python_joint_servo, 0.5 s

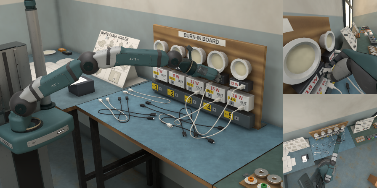R joints -49 55 42 24 65, 597 668 209, -5 78 -63, 100 4 -3, 3, tips 15 33 125, 16 58 126, 7 45 63. Torso joints 473. Base. Camera 1492 -678 802, -66 65 -38, 71 70 -5
arm.servo_j([-0.851, 0.962, 0.739, 0.411, 1.142])
arm.gripper.move(0.003)
arm.move_thumb(0.015, 0.033, 0.125)
arm.move_index(0.016, 0.058, 0.126)
arm.move_middle(0.007, 0.045, 0.063)
torso.move(0.473)
base.move(0.000, 0.000, 0.000)

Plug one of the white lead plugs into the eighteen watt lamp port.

arm.servo_j([-0.852, 0.965, 0.735, 0.412, 1.143])
arm.gripper.move(0.000)
arm.move_thumb(0.018, 0.053, 0.118)
arm.move_index(0.020, 0.038, 0.118)
arm.move_middle(0.007, 0.045, 0.064)
